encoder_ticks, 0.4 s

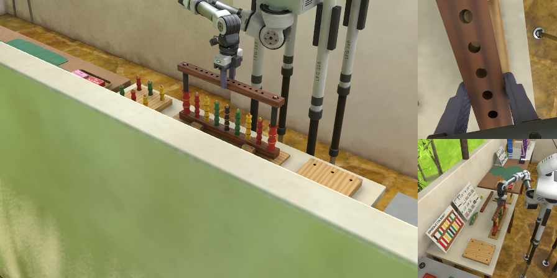R joints 74 105 -71 138 -66 91 -24, 538 -4 247, 0 0 -100, -100 -1 0, 38. Torso joints 684. Base. Camera 1873 991 1139, -64 -52 -57, -63 78 0
2891,3246,1241,3620,1300,3081,1780,38,684,0,0,2048

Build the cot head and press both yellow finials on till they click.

2890,3243,1231,3624,1290,3076,1782,0,684,0,0,2048
